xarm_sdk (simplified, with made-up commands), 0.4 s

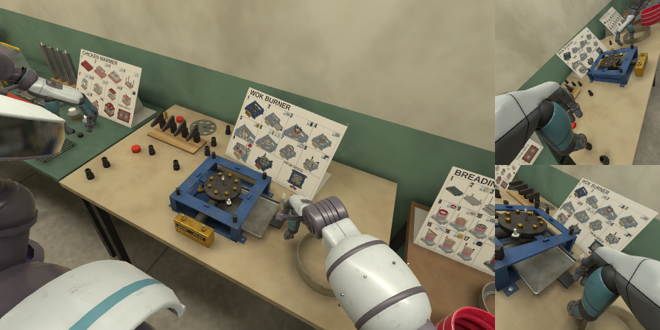R 626 -274 55, -4 13 -99, 94 35 1, 44, tips 22 26 153, 34 90 155, 9 91 155. L 499 436 241, 1 0 -100, -83 56 -1, 36, tips 21 -30 153, 33 -86 155, 9 -86 154. Base. Camera 102 -351 768, 67 30 -68, 46 -88 6
right.set_servo_cartesian([625.9, -273.8, 55.4, 179.6, -8.0, 110.4])
right.set_gripper_position(317)
right.move_thumb(21.7, 25.6, 153.3)
right.move_index(34.1, 90.1, 154.9)
right.move_middle(8.9, 90.7, 154.8)
left.set_servo_cartesian([499.0, 435.6, 240.7, -179.5, 0.2, -124.1])
left.set_gripper_position(256)
left.move_thumb(21.4, -29.7, 152.9)
left.move_index(33.2, -86.3, 154.6)
left.move_middle(8.8, -85.7, 154.2)
base.move(0.0, 0.0, 0.0)

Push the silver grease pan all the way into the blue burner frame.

right.set_servo_cartesian([621.0, -281.0, 48.5, 180.0, -9.2, 95.3])
right.set_gripper_position(318)
right.move_middle(8.9, 90.6, 154.9)
left.set_servo_cartesian([499.0, 435.6, 240.7, -179.6, 0.2, -124.1])
left.set_gripper_position(260)
left.move_thumb(21.2, -29.2, 153.0)
left.move_index(33.2, -86.5, 154.7)
left.move_middle(8.8, -85.9, 154.3)
base.move(0.0, 0.1, 0.0)
